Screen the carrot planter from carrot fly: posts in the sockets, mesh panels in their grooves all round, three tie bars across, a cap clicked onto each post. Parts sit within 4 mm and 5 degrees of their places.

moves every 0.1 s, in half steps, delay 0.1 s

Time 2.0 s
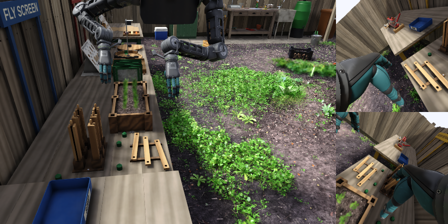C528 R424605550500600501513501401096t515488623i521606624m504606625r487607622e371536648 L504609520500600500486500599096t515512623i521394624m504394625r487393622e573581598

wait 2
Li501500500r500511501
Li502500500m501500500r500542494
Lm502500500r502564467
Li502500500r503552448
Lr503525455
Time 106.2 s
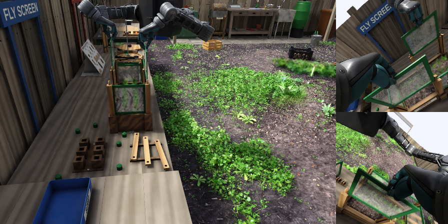C528 R411572639514599499598486513000t516540623i524553625m506553625r490543556e380543718 L471571583489599498599511507000t515461623i523448625m506449625r490457556e559559640

R500552500 L500554500
R498580501 L501582502
R501592502 L499592503e518524513
R500600500499500498500 L500600500
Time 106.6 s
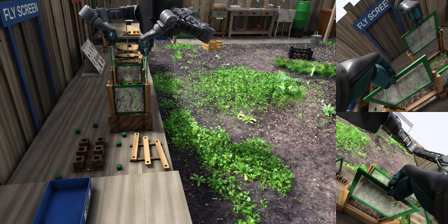C528 R411585639514599500598486513000t516540623i524553625m506553625r490543556e379550719 L470585583489599498599511507000t515461623i523448625m506449625r490457556e562564642

R502600499 L500600500
R502598499e504542503 L500598500
R503592501e505536502 L500592500
R500572500 L500574500
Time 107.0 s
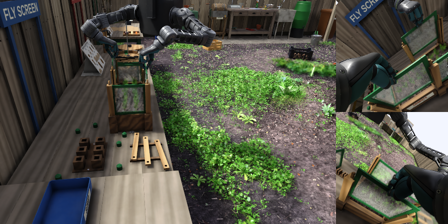C528 R412605639515599499598486513000t516540623i524553625m506553625r490543556e379559720 L471605583489599498599511507000t515461623i523448625m506449625r490457556e563569644

R500554500 L500556500
R501536497500500500500 L500538500
R500528500 L500528500
R500514500 L500514500
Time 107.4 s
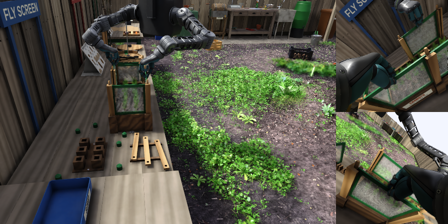C528 R412614639515599500598486513000t516540623i524553625m506553625r490543556e381563720 L471614583489599498599511507000t515461623i523448625m506449625r490457556e563572645

Rt507542474i494476487m498476483
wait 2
Rt503523490i497487494m499487492 Lt501476490i497512495m499514493
Rt500500499i500500499m500499500 L501502502t500501500i500501500m500501500
R500498500t500498500i500502500m500502500 L501500502t500502500i500498500m501498500
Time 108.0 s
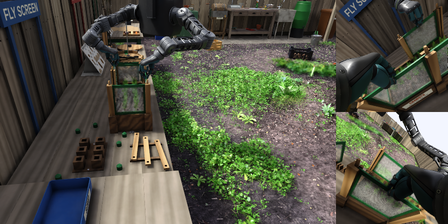C528 R412614639514599499598486513000t516539624i524553625m506553625r490543556e381563720 L470614583489599498599511507000t514462624i522447625m505449626r490457556e563572645

R500494500t500497500i500504500m500504500 L501496502t501504500i501496500m502496500
R500472500t500491500i501510500m500511499r500499502 L500476500t500508500i501489500m501487499r500501502
R501450502500502500500t500486500i500514500m500515500r500498506 L498452501t500520500i500478500m500476499r500502506
R505444509500506500500t500489500i500511500m500511500r500497507 L499442510500506500500t500515500i500483500m500481499r500503507
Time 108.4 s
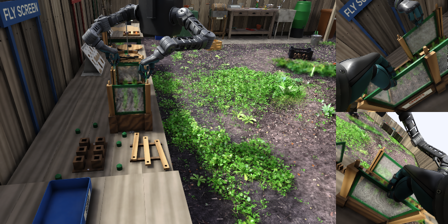C528 R412611639515599499598486513013t515532624i524560625m506560625r490543557e380561720 L471611583489599498599511507013t515469624i524440625m507440625r490457557e563571645

R511458519501512502500t500495501r500498507e459484530 L499450523500512500500t500509500m500490500r500502506
R521482534503522501500e446494546 L498470542499520498500t500501500r500501504
R527500544504530503500r500500503 L496486555499528498500r500500503
R533510555504536503500t500501500 L492496568501534497500
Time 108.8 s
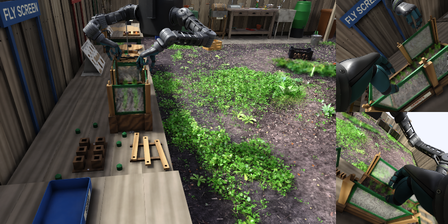C528 R415604643513599499599487502029t515524625i524568625m506568625r490540565e370560728 L470603588490599498599510498040t515481624i523426625m507426625r490460564e565569645

R537512557501540502500 L493498575501538497500
R538512561501542502500 L494496579501540497500
R538512561503542501500e453492567 L494496579501540497500
R538512561503540501500e461488561 L493496577501540497500e502496499
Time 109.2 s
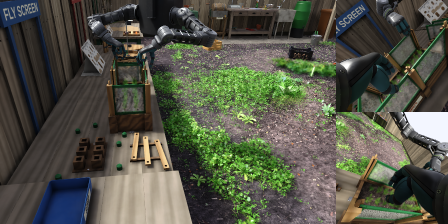C528 R422606655510599497596489475028t515525624i524568625m506568625r490540566e359561743 L469602604491600501596509472039t515480624i523426625m507426625r490460566e566570645

R538510559503540501500e467484555 L493496577502540499500
R538512561501540502500 L494496576500540500500
R538514559501542502500 L494496579502540499500
R535518554501542502500 L494496579501540497500
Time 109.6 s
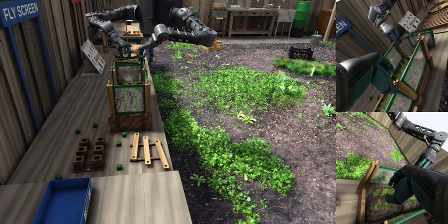C528 R429609666508600496586491449028t515525624i524568625m506568625r490540566e353557753 L468601619492600503584508447039t515480624i523426625m507426625r490460566e566570645

R530522545502542499500 L493496577502540499500
R525532537502540499500 L493496577502540499500
R518540529500542500500 L493496577502538499500
R512550518500540500500 L493496575502538499500
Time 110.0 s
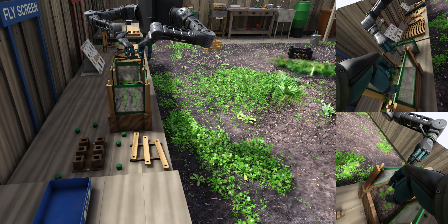C528 R435614675506600495568492427028t515525624i524568625m506568625r490540566e352558757 L466600635495600506566508426039t515480624i523426625m507426625r490460566e562571644

R508552510500538500500 L494496572503536501500
R504546503500532500500 L495498558503530501500
R502534499498524501500e508528498 L496498539500520500500
R499518498 L497498520500510500500
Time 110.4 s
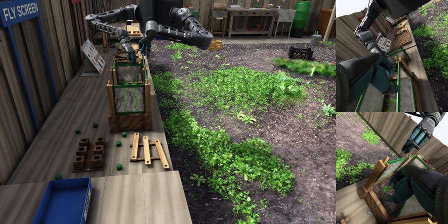C528 R436624677504600494548493413028t515525624i524568625m506568625r490540566e353566758 L465600648496600508548509413039t515480624i523426625m507426625r490460566e559573644

R499506498
hold
hold
B499499499
R497500499 B495495495
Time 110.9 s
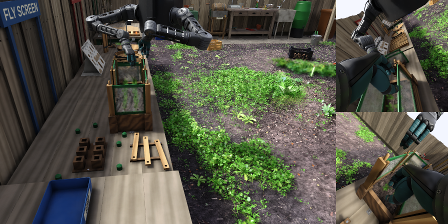C528 R436625677503600493546492411028t515525624i524568625m506568625r490540566e353566758 L465600650496600508546509411039t515480624i523426625m507426625r490460566e558573644

B487487486
R497502504 L497502504 B476479475
B466470464
B459462456
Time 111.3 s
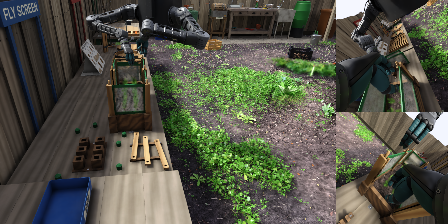C528 R431625687503600493542492409028t515525624i524568625m506568625r490540566e352566777 L458599659496600508541509409039t515480624i523426625m507426625r490460566e550574650

B455455451
B454451447
B455448446
B458448448
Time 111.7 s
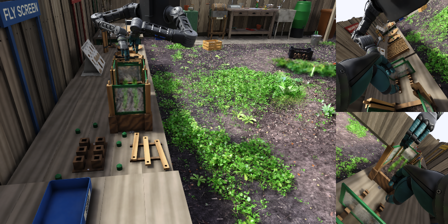C528 R417625721502600493529493404028t515525624i524568625m506568625r490540566e351566822 L441600689498600509528509405039t515480624i523426625m507426625r490460566e528574668

B463451452
B470457458
B477465466
B485475477
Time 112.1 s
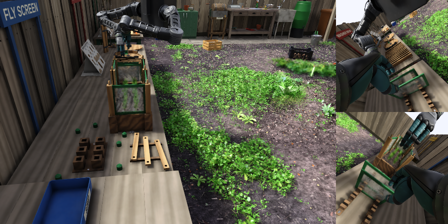C528 R405625753501600493516493402028t515525624i524568625m506568625r490540566e352566859 L424600719499600509516509402039t515480624i523426625m507426625r490460566e510573685

B492486488
hold
hold
hold
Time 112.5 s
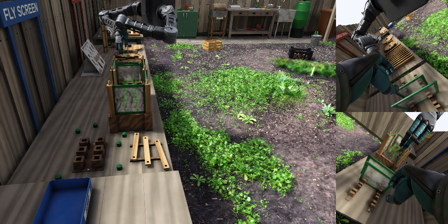C528 R402625761501600492513492401028t515525624i524568625m506568625r490540566e352566866 L421600726499600509513509401039t515480624i523426625m507426625r490460566e506573688

hold
hold
hold
hold
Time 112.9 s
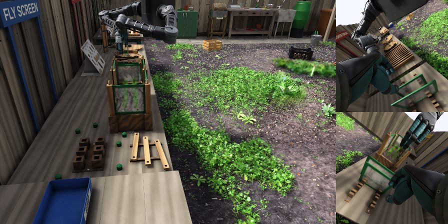C528 R402625761501600493513493401028t515525624i524568625m506568625r490540566e352566865 L421600726499600509513509401039t515480624i523426625m507426625r490460566e506573688

L501522496t500495500i500504500m500505500
L502546491
L504574493i500504500m500505500
L502588494t500496500i500504500m500505500
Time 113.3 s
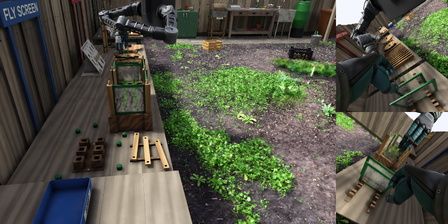C528 R402625761501600493513493401028t515525624i524568625m506568625r490540566e352566865 L421605725499600509513509401032t515476624i523429625m507430625r490460566e508576689

L501600498i500504500m500505500
L500602500t500496500i500504500m500505500
L499600502t500496500i500504500m500505500
L500594500t500496500i500504500m500505500
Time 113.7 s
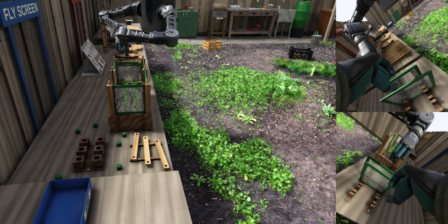C528 R402625761501600493513493401028t515525624i524568625m506568625r490540566e352566865 L421625724499600509513509401023t515473624i523434625m507436625r490460566e509582692

L500576500t500496500i500504500m500505500e501516508
L500556500t500496500i500504500m500505500
L498528499t500496500i500504500m500505500
Lt500496500i500505500m500505500
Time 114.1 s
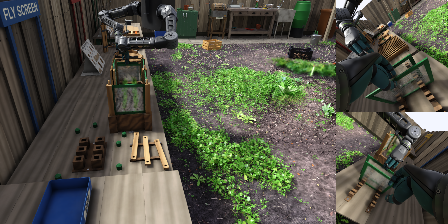C528 R402625761501600493513492401028t515525624i524568625m506568625r490540566e352566865 L421639724499600509513509401013t515468624i523439625m507442625r490460566e509585693

Lt500496500i500505500m500505500
Lt500496500i500505500m500505500
Lt500496500i500505500m500504500
Lt500501500i500505500m500501499
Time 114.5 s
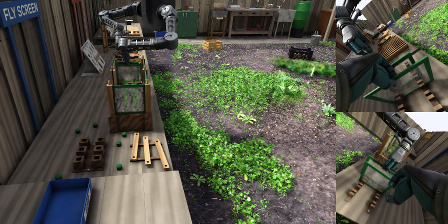C528 R402625761501600493513492401028t515525624i524568625m506568625r490540566e352566865 L421640724499600509513509401004t515464625i523444625m507447626r490460566e509585693

Lt500498500i500501500m499503499
L500496500t502480492i498508496m499511494r500500499
L500478500t505462481i496516492m498519489r500500497
L500454500t507453469i495522487m497524483
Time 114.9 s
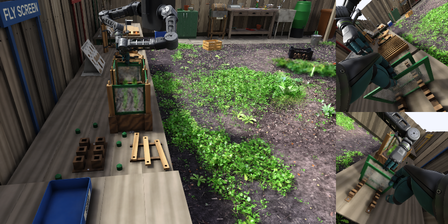C528 R402625761501600493513493401028t515525624i524568625m506568625r490540566e352566865 L421639724499600509513509401000t515463624i523448625m507448626r490460565e509585693

L500436500t507455471r500500497
R503500497 L500430497i496522488m497525483r500500497
R513504482 L496436489
R527510463 L491446476t507456471r500500497
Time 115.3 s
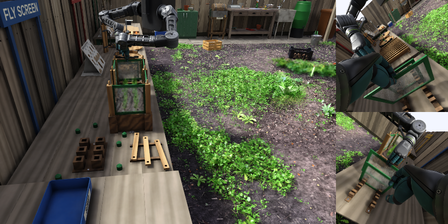C528 R403625761501600493513493401028t515525624i524568625m506568625r490540566e352566864 L421627724499600509513509401000t515461624i523448625m506448625r490460561e509581691

R543514442 L484462457
R553516430 L478474441r500499497
R557520425e526530406 L469480426
R555518428e529522412 L468480421
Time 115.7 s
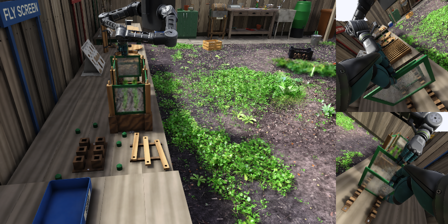C528 R411629749501600493513493401028t515525624i524568625m506568625r490540566e356572848 L418620715499600509513509401000t516461624i524448625m506448625r490459558e504579690

R543516442e525516432 L471482432r500499499
R530510460 L481488452
R514506481 L490496475
Lr500499499
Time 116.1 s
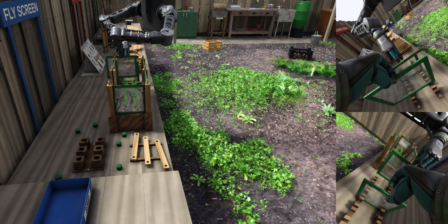C528 R419631738501600493513493401028t515525624i524568625m506568625r490540566e360575837 L413617703499600509513509401000t516461624i524448625m506448625r490458557e499578690

hold
hold
hold
hold
R500500500
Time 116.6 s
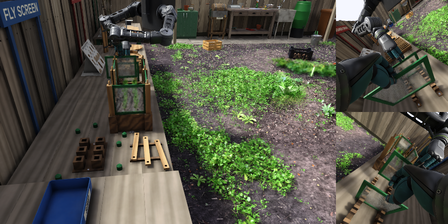C528 R419631738501600493513493401028t515525624i524568625m506568625r490540566e360575837 L412617702499600509513509401000t516461624i524448625m506448625r490457556e498578690

R501500498 L501500498
L503500497
hold
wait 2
R496512499t500505500i500496500m500496500 L500472500500490500500
